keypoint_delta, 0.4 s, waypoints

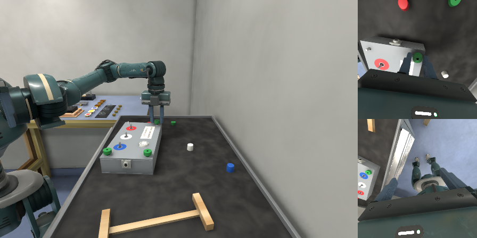R -386 156 313, 0 100 0, -71 0 -70, 110. L -83 294 725, 1 100 1, 100 -1 -7, 29. Base. Camera 1457, 1 37 93, 100 -3 0

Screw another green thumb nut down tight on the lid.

R500500500 L500500499484500542516500462 B500500500
